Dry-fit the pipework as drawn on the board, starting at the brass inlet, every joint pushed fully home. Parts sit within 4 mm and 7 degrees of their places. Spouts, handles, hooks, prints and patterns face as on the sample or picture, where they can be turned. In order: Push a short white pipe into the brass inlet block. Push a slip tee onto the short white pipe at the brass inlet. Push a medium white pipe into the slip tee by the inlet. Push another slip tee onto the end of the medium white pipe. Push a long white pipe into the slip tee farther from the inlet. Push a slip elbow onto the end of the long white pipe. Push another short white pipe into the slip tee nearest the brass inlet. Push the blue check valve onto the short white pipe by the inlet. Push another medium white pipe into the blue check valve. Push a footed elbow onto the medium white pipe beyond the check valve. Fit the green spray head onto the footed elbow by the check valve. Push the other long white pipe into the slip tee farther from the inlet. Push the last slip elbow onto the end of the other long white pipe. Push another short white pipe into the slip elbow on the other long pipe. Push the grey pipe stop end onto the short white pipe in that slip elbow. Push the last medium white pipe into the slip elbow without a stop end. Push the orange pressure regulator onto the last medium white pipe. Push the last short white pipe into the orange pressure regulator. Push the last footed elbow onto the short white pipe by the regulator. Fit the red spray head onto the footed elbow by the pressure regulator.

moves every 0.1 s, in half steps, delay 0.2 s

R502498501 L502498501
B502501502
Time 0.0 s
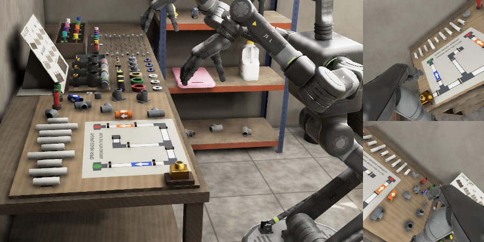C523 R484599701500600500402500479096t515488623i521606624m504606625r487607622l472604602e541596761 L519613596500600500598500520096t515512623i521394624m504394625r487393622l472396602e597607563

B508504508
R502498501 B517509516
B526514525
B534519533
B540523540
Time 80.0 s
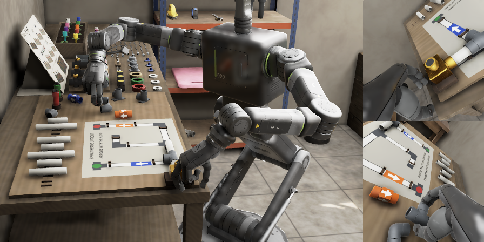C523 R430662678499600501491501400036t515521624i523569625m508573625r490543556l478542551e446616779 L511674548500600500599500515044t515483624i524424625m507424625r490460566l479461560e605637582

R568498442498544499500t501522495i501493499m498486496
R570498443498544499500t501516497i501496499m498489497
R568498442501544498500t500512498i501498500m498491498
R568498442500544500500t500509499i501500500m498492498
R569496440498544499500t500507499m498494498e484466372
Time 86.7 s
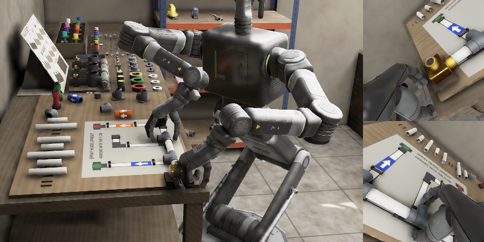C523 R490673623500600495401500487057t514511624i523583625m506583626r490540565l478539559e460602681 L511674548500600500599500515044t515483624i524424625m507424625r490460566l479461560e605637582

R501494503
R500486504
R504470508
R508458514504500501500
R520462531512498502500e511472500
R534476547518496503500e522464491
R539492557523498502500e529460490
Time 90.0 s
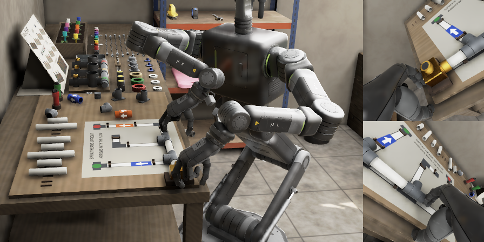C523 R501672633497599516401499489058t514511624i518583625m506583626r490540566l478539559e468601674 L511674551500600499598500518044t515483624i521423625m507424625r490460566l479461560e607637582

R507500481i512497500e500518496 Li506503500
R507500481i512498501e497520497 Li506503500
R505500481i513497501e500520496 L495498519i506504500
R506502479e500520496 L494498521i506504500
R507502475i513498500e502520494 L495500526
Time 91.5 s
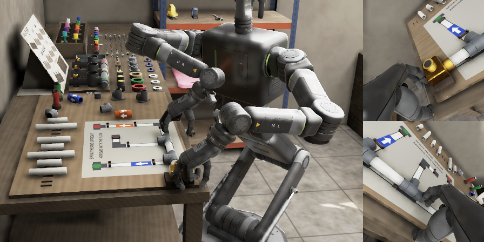C523 R501672634497599514401498488057t514511624i530582625m506583626r490540566l478539559e468602674 L512674549500600499598500518043t515483624i528425625m507424625r490460566l479461560e607637582

Ri500499500 L499496497i498499500
Ri497500500 Li496495500
Ri496501500 Li496495500
Ri495501500 Li496497500
Rt501499500i494503500m500502500
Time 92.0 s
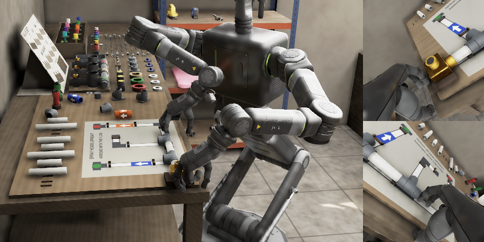C523 R501672636498599515401500485056t514511624i533581625m506583626r490540566l478539559e468597676 L512674547500600500599500516043t515483624i527426625m507424625r490460566l479461560e605637582

R500492504t501493500i494508500m500507500
R496484505
R480472508t500495500i497505500
R460464515498498499500
R431468525496494499500
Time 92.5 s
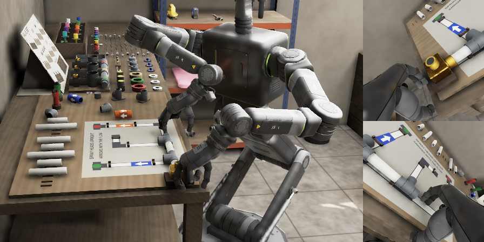C523 R500670636498599515401500485069t515505624i525589625m506589626r490540566l478539559e467596676 L512674548500600500599500515044t515483624i524424625m507424625r490460566l479461560e605637582

R406480533496492499500e439478578
R392490537496492500500e442464592
R390494538496492500500e447472596
R390494538496492499500e445492601
R389498540496492499500e441518606
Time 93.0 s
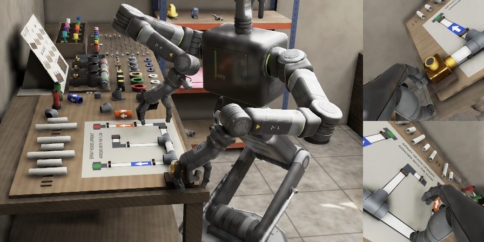C523 R479665643498599512402500479070t515504624i523590625m506589626r490540566l478539559e455590693 L512674548500600500599500515044t515483624i524424625m507424625r490460566l479461560e605637582

R387498539496492500500
R389500540496494500500
R390498538496494500500
R387498539496492500500
R388498537496492500500e487520593
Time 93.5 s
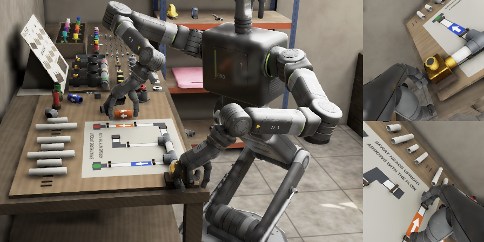C523 R450665652498600508404501473070t515504624i523590625m506589626r490540566l478539559e442592720 L512674548500600500599500515044t515483624i524424625m507424625r490460566l479461560e605637582

R388498537496492499500e493518587
R391496536496492499500e497522578
R390498538496492500500e499526572
R390498538496492500500e501526560
R390500538496492500500e502524546
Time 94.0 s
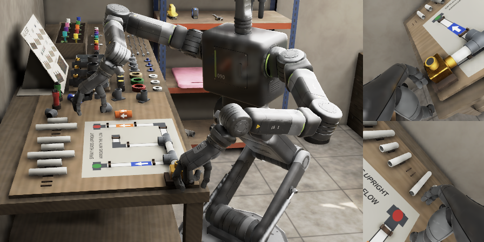C523 R421665662499600505406501466070t515504624i523590625m506589626r490540566l478539559e438598744 L512674548500600500599500515044t515483624i524424625m507424625r490460566l479461560e605637582

R392500537496492499500e502522535
R398500534496492499500e502516524
R412500529496494500500e500510511
R431502524496496500500
R456504516
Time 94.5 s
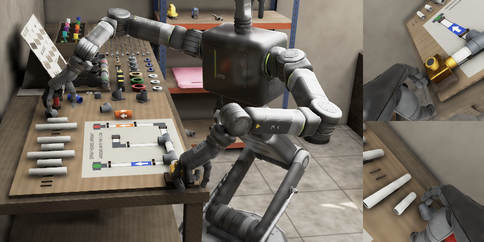C523 R393665671501600502409501459070t515504624i523590625m506589626r490540566l478539559e439604755 L512674548500600500599500516044t515483624i524424625m507424625r490460566l479461560e605637582

R476502508
hold
hold
hold
hold
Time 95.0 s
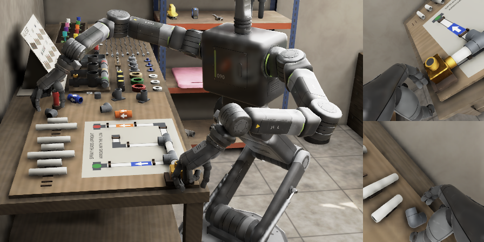C523 R384666674501600500409501458070t515504624i523590625m506589626r490540566l478539559e438606756 L512674548500600500599500515044t515483624i524424625m507424625r490460566l479461560e605637582

hold
R504498500
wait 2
R502496501500498500500
hold
R502498501t500503500i500497500m500497500
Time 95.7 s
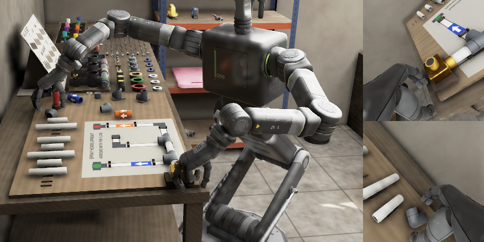C523 R384666673500600500409500458070t515504624i523590625m506589626r490540566l478539559e438606756 L512674548500600500599500515044t515483624i524424625m507424625r490460566l479461560e605637582

R501506503t500509500i500491500m500492500
R501514503t500512500i500488500m500488500
R501522503499500502500t500512500i500488500m500488500
R501524503t500505500i500498500m500497499
R504520501t501523495i499489498m500489496r500501498l501500499
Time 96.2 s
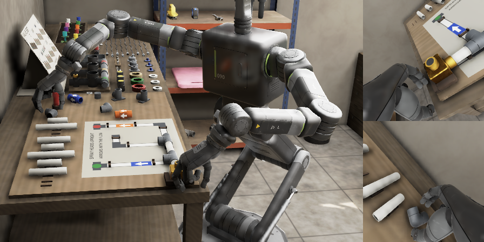C523 R384668673500600500410500457052t515513624i523580625m506580626r490540566l478539559e438606756 L512674548500600500599500515044t515483624i524424625m507424625r490460566l479461560e605637582

R504512501t500501500i500497500m500497500r499500500l500500501
R502506501t500509498i500494499m500494499l501500500
Rt503529491i499484497m499485496r500500498l500501498
R502502501t505545481i498477494m499479492
Rt504538486i499482495m499483494r500500497l501500497
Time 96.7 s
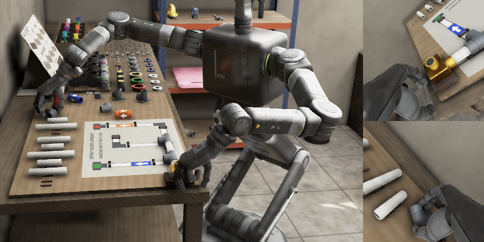C523 R384672674499600500410499457039t515520624i523574625m506574625r490540566l479539559e438608756 L512674548500600500599500515044t515483624i524424625m507424625r490460566l479461560e605637582

R506500502500496500500t503532489i500484496m499484495r500500497l501501498
R509500503500490500500t502524494i500488498m499488497l501501498
R520500503500480500500t501516497i501492499m499491498r500500497l500500498
R532500506501470498500t501511498i501494499m499493499r500500497l500500498
R544500508503460499500t500508499i501495499m499495499l500500498
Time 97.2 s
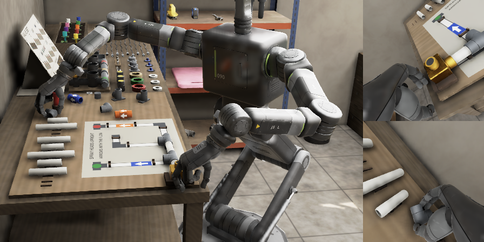C523 R385672674499600499412499453036t515522624i522573625m507574625r490540561l479541555e438608757 L512674548500600500599500515044t515483624i524424625m507424625r490460566l479461560e605637582

R552500509500452500500t500506499i501497499m499496499r500501497l500501498e509506538
R557500508500444500500t500504499i501498500m499497499r500501498
R559500509500442500500t501503500i501499501m500498500r500502500
R557500508500444500500t501504500r500501501l500500501
R557500508501446498500t501509499i500496500m500496500
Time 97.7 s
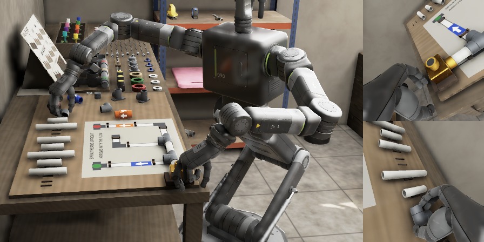C523 R397672675499600500437500422039t515519624i524574625m506574625r490541557l478541552e441610766 L512674548500600500599500515044t515483624i524424625m507424625r490460566l479461560e605636582

R548500507501454498500t501507499m499497499r499501500l501500500
R538500506500464500500i499495499
R526500505500476500500t501504500i499496499m500498500r500500501
R516500504500486500500t501503500l500499501
Ri500497499m500499500r500499502l500499502
